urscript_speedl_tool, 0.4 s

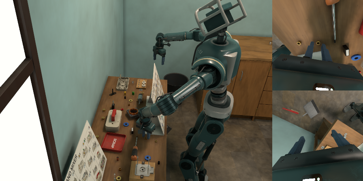R 208 1145 2111, 1 100 0, 59 -1 -81, 92. L 85 1249 1324, 8 99 12, -82 0 57, 26. Base. Camera 1275, 1 56 83, 100 -2 0

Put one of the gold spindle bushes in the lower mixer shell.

speedl(in_tool([0.000, 0.000, 0.000, 0.00, 0.00, 0.00]), a=5) # right
rq_move(41) # right
speedl(in_tool([0.002, 0.000, 0.012, 0.00, -0.01, 0.00]), a=5) # left
rq_move(255) # left
set_base([0.000, 0.000, 0.000])
